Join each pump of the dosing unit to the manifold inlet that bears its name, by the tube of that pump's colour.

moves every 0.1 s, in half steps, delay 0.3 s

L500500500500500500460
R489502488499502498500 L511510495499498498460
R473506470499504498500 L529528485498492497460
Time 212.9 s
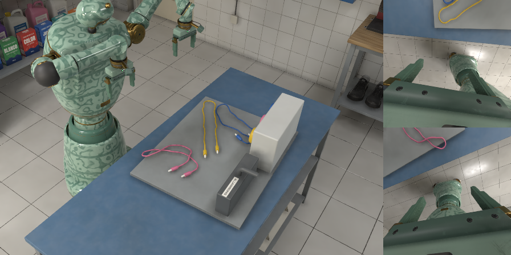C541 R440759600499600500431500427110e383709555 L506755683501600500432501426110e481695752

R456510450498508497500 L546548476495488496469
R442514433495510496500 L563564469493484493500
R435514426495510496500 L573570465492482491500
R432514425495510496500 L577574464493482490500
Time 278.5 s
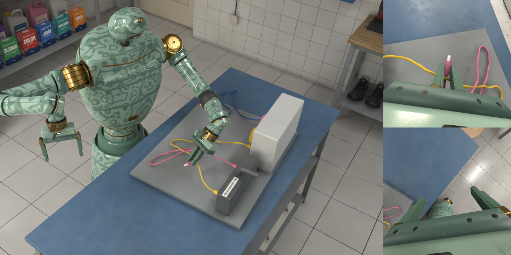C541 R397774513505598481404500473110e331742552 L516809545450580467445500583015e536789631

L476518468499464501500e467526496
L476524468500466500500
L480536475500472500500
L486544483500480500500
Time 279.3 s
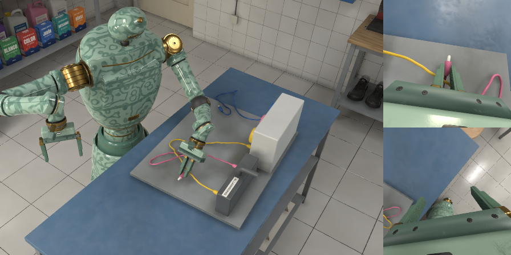C541 R397774513505598481404500473110e331742552 L508820534466580450417500556015e525798630

L501500501
L500496503
L499480501
L499460501501500499500
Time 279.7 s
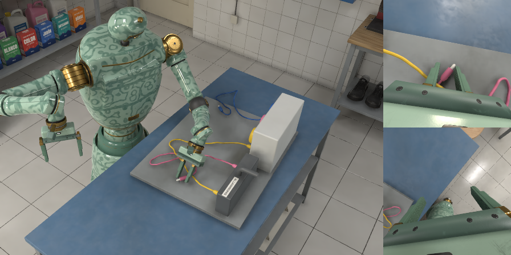C541 R397773513505598481404500473110e331742552 L508823534467580450417500555035e524799631

L500446500510500493500
L499442499517502489500
L496446499521502484500
L496456499523500486500
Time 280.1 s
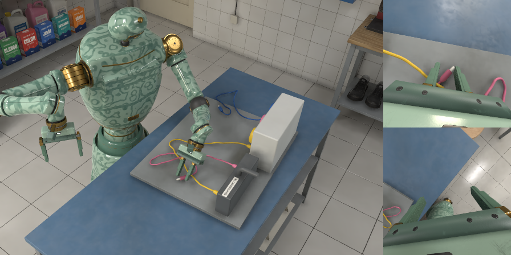C541 R397774513505598481404500473110e331742552 L508819534467580450417500555035e525797630

L499466499518500487500
L499476499513500490500
L500486500508500494500
hold
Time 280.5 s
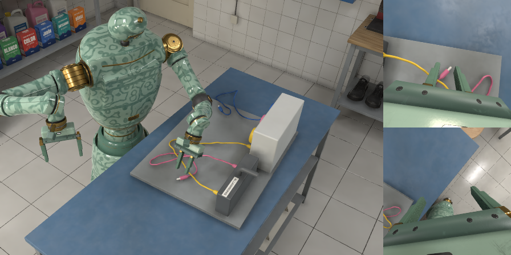C541 R397774513505598481404500473110e331742552 L507808534475589463417500555035e527786621

hold
hold
L500504503496508501500
L501508507493516504500
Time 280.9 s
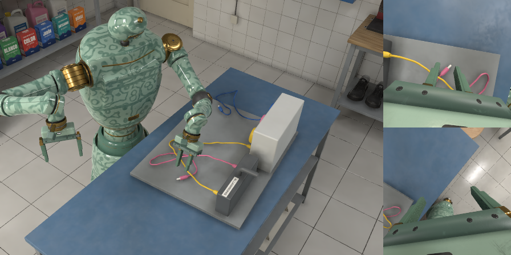C541 R397774513505598481404500473110e331742552 L508804533479593469417500555035e527780617

L503512508490524507500
L504514510489528509500
L506516508490530510500e497520511
L506516508492530509500
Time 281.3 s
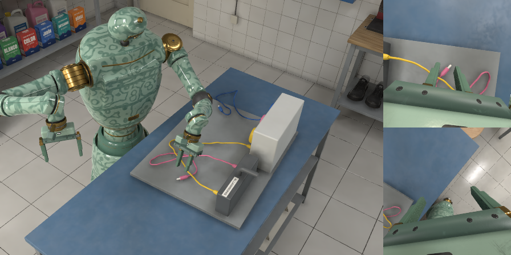C541 R397774513505598481404500473110e331742552 L508805534476592468420500560035e527782618

L503518508490532510500
L504518510490532510500
L504522510492530511500
L503528508494528511500
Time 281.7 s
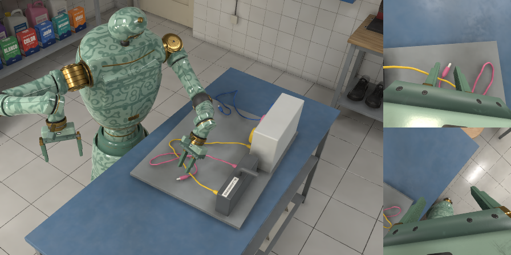C541 R397774513505598481404500473110e331742552 L509809536463587468435500576035e527786621

L501536507496524507500
L501540504497516506500
L503536503
L501530501
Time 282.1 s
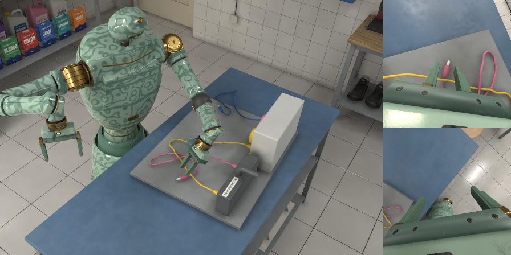C541 R397774513505598481404500473110e331742552 L509814538448581473454500589035e527787621

L500522500
L500514500
hold
hold
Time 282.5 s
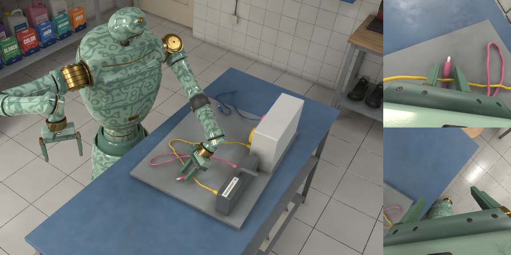C541 R397774513505598481404500473110e331742552 L510822538444580476461500592035e525789621

L499498501499500499466
hold
L500500500500500500500
hold
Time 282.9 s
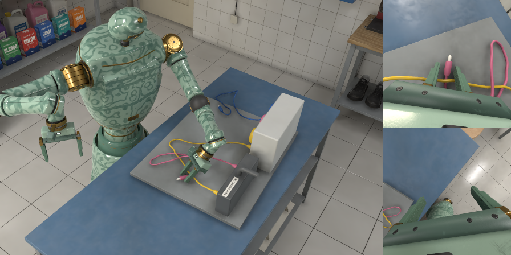C541 R397774513505598481404500473110e331742552 L510824538444580476461500592035e525789621

hold
hold
L483478494
L469454489
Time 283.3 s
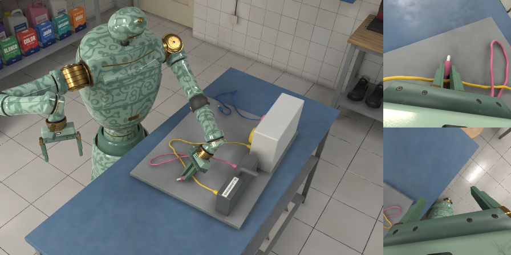C541 R397773513505598481404500473110e331742552 L510824538445580476461500592014e525789621

L466428495500492500500
L475414506501482501500
L499422524500472503500
L523438537500466503500
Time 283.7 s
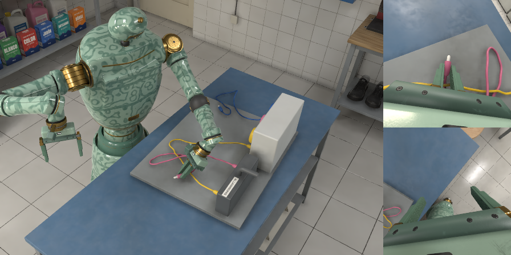C541 R397774513505598481404500473110e331742552 L505815536446580475458501591014e525788620

L538454546500462503500e540520551
L545464548501462501500
L548472548501464501500
L553472549501464501500
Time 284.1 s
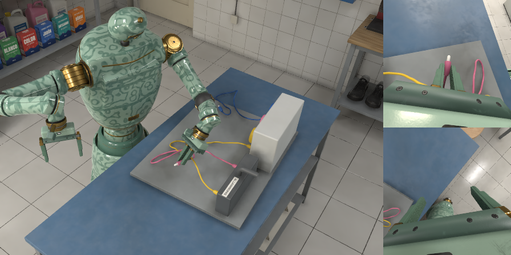C541 R397774513505598481404500473110e331742552 L508801543453580462437501578014e532790628

L554474551501462501500
L553474549500462500500e533500555
L553476549500462500500e531498554
L553478549501462501500e531494554
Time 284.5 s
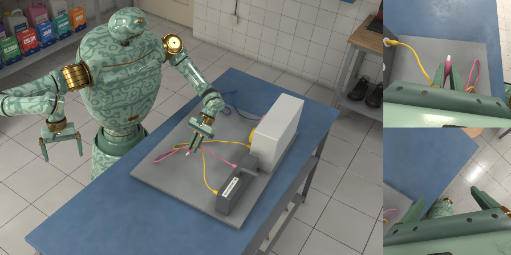C541 R397774513506598481404500473110e331742552 L518796552463579452420500560014e539791637

L553482549501462501500e530492552
L554486551501462501500e526492554
L553494549501464501500
L554498548501464501500
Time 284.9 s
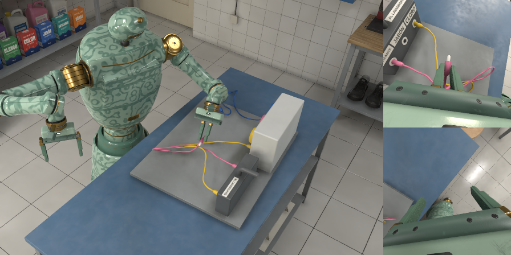C541 R397774513505598481404500473110e331742552 L529791562479579443406500535014e546791649

L551504548500462500500
L551508548500462500500e509500554
L551514548500462500500e503502554
L554518548501462501500e500502554
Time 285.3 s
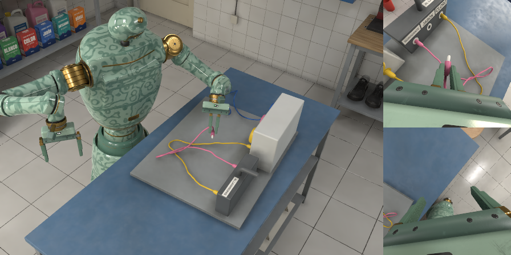C541 R397774513505598481404500473110e331742552 L542790574497579439400500504014e552789665

L554522548501462501500e497504551
L553528546500462500500
L553530546501462499500
L553530549501462499500
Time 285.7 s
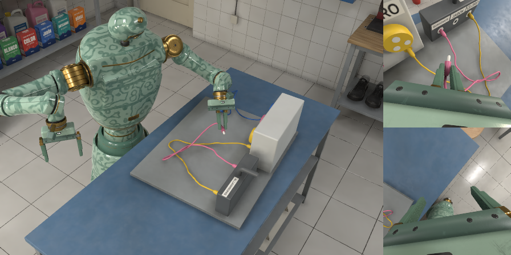C541 R397773513506598481404500473110e331742552 L552793583512579440402499479014e552790674

L553530549501462501500
L554530548501462501500e489506540
L554530548500462500500
L554530545500462500500
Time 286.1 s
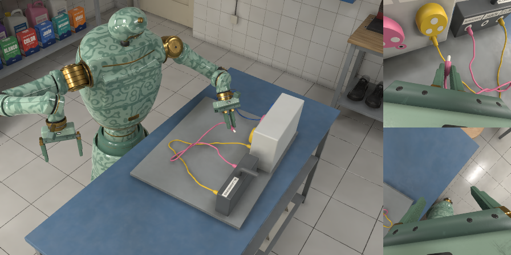C541 R397773513505598481404500473110e331742552 L563800594529579447412500453014e551791685

L557532539500462500500
L560532531500462500500
L558530515500466500500
L552526501500474500500
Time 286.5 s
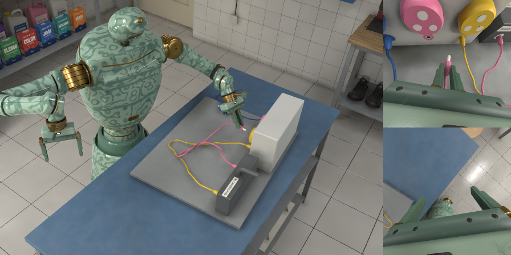C541 R397773513505598481404500473110e331742552 L577807605544580458431499427014e548792694

L540518491500482500500
L528510489500488500500
L514504491
L506500497
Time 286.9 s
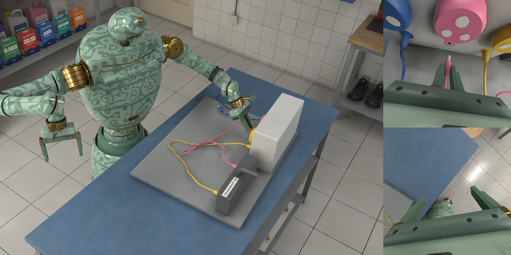C541 R397774513505598481404500473110e331742552 L588813606551580468447499415014e547794690

hold
hold
L506496497
L513492493
L517492489
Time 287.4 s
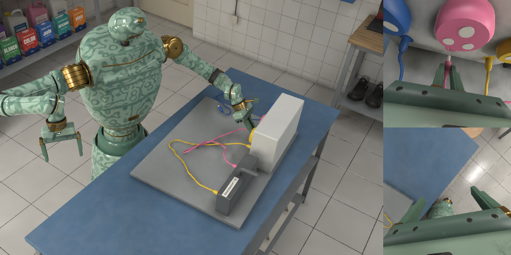C541 R397773513505598481404500473110e331742552 L590814605552580469449499414014e547795688

L521496487
L523498486
L523500489500500497500
L524498487499500496500
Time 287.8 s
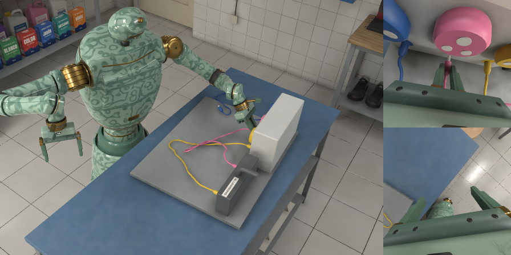C541 R397774513505598481404500473110e331742552 L592813603551580469449499414014e548794686

L527498487497500494500
L528498486496500493500
L525496489494498492500
L525496489494498492500
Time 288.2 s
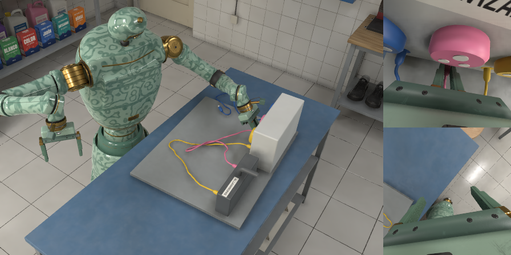C541 R397773514506598481404500473110e331742552 L596813601552580469449500414014e549794683

hold
hold
L514498494497500494500
L504498499499500499500
L499498501500500500500
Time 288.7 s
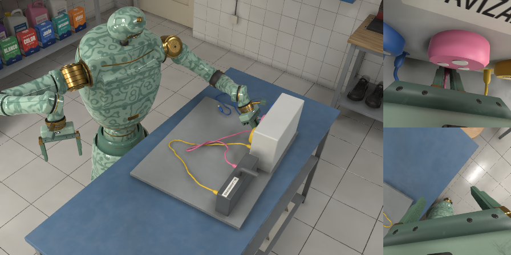C541 R397773514506598481404500473110e331742552 L597813601552580469449500414014e549794682

L494500503
L493500501
hold
hold
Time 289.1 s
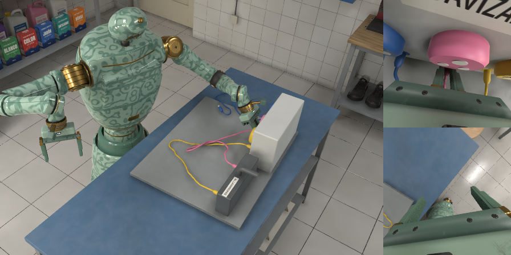C541 R397773513505598481404500473110e331742552 L597813600552580469449500414014e549794682

L496498501501502501520
L493496501
L480480511
L463466523501502501500
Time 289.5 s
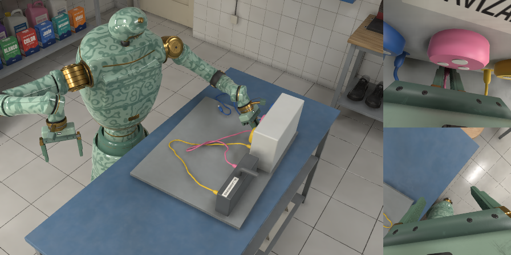C541 R398774513505598481404500473110e331742552 L597813600552579469449500414015e549794682

L444458537501512501500
L432458546500524503500
L435470543500534503500e498476571
L445484536503538503500e492480565
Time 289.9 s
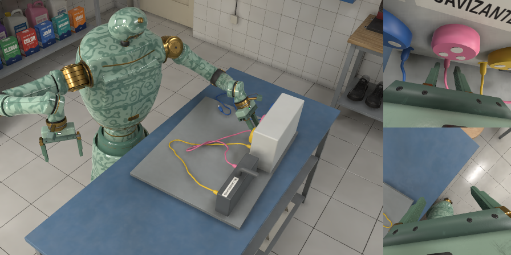C541 R397774513505598481404500473110e331742552 L589807605551580468446501416034e549792687

L455494531503538503500
L461498528503540503500
L462500527501540501500
L462500527501540501500e478498543
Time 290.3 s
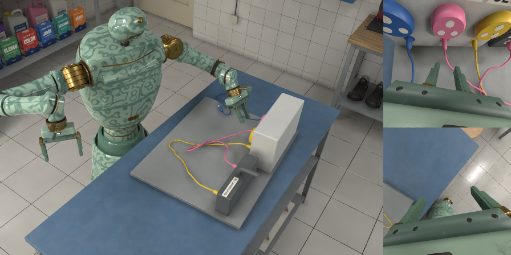C541 R397774513505598481404500473110e331742552 L578802612539581457426500433034e548787702

L462500527503538503500e478504534
L462500527504538501500
L462500527503538500500
L463502526503538500500
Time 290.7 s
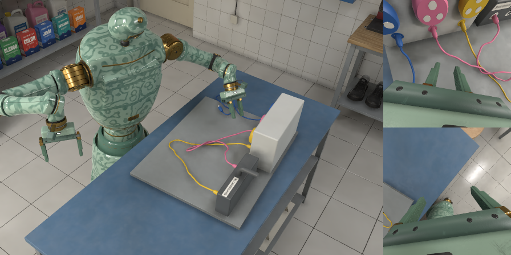C541 R397774513505598481404500473110e331742552 L570802617526582449411500454034e545786710

L462500524503538500500
L462500524503538500500e482506516
L463500526503540500500e483506514
L462500527503540500500e489500514
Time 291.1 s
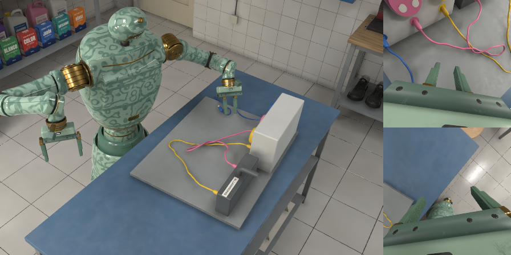C541 R397773513505598481404500473110e331742552 L562802623510583445402500482034e540787716

L462502527503538500500e490496516
L463502526503538500500e493494513
L463500526503538500500e496492510
L463500526503538500500e499490510
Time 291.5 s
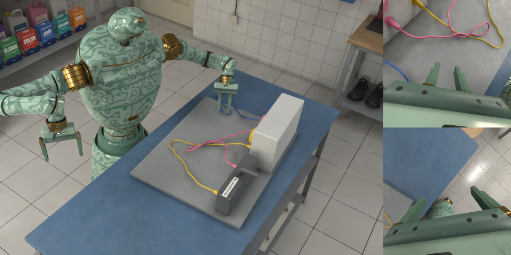C541 R397774513505598481404500473110e331742552 L554802628494584446401500511034e537788719

L463500526503540500500e500488508
L463500526503540500500e501488507
L466500526503538500500e504488507
L468500524504538499500e507486507
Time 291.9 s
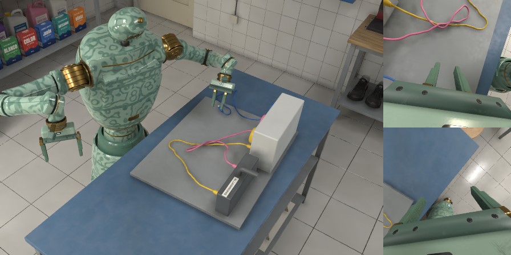C541 R397774513505598481404500473110e331742552 L546803633479585451408500539034e535787722

L472500523503538497500
L476500521501538499500
L483500520501540499500
L490500518501540499500
